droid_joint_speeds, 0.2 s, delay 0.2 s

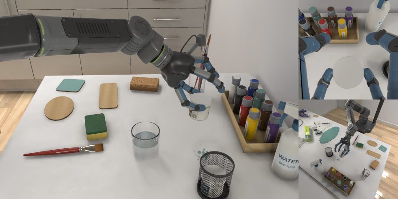R joints -150 -57 -113 82 80 -43 22, 770 95 952, 78 0 -63, -45 -70 -55, 84, tips 0 -50 147, 49 0 147, 1 51 146, -51 -1 146. Camera 600 -590 1375, 1 84 -55, 100 -2 -1

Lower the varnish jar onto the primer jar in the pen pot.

[0.30, 0.14, -0.05, 0.10, 0.03, -0.07, 0.20, 0.54, 0.000, 0.000, 0.000, 0.000, 0.000, 0.000, 0.000, 0.000, 0.000, 0.005, 0.005, -0.002]
